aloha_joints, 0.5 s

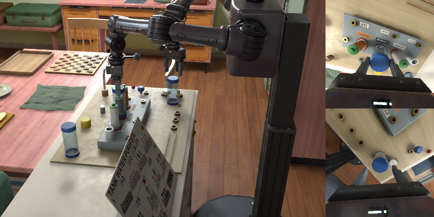R joints 113 47 -120 125 -71 5 105, 383 -183 179, 0 0 -100, 86 -51 0, 71. L joints 99 6 -110 58 -78 18 154, 592 51 186, 0 0 -100, -21 98 0, 57. Torso joints 838. Base. Camera 179 1505 922, 13 -86 -49, -99 -15 0
[1.726, 0.098, -1.927, 1.004, -1.359, 0.309, 2.696, 0.52, 1.973, 0.828, -2.089, 2.189, -1.239, 0.095, 1.839, 0.65, 0.838, 0.000, 0.000, 0.000]

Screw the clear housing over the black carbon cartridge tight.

[1.752, 0.090, -1.985, 1.013, -1.320, 0.363, 2.506, 0.51, 1.973, 0.826, -2.088, 2.187, -1.240, 0.098, 1.839, 0.65, 0.838, 0.000, 0.000, 0.000]
